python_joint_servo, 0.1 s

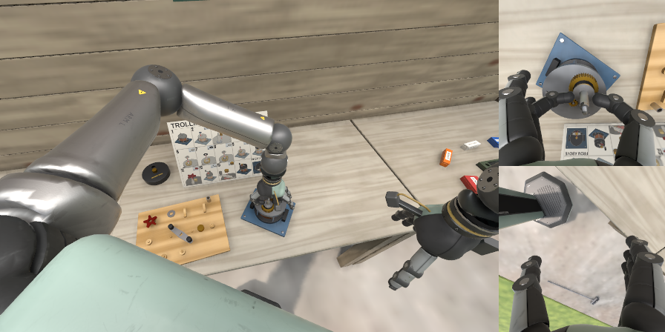R joints -40 129 53 144 -69 21 -169, 349 -236 1182, 0 1 -100, 97 -26 -1, 126, tips 0 -75 145, 23 74 147, 0 74 147, -23 74 147. L joints 91 20 -115 100 -65 -2 103, 473 76 964, -3 -2 -100, -42 91 -1, 25, tips 0 24 129, 23 -82 143, 0 -18 131, -23 -83 143. Torso joints 889. Base. Head 20 51. Camera 127 25 1609, 59 22 -78, 34 -94 0
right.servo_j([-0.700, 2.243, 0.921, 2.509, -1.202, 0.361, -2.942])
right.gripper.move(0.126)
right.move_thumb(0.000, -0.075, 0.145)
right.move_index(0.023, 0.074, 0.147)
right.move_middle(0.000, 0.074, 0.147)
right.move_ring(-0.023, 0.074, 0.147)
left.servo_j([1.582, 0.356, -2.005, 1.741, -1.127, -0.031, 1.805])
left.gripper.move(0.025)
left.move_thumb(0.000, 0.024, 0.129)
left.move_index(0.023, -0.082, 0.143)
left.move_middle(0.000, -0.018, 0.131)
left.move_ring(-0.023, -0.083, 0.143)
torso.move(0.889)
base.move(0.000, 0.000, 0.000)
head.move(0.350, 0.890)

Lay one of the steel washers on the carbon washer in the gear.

left.servo_j([1.572, 0.353, -2.009, 1.733, -1.120, -0.038, 1.800])
left.gripper.move(0.010)
left.move_thumb(0.000, 0.020, 0.127)
left.move_middle(0.000, -0.013, 0.129)
left.move_ring(-0.023, -0.083, 0.142)
head.move(0.348, 0.890)
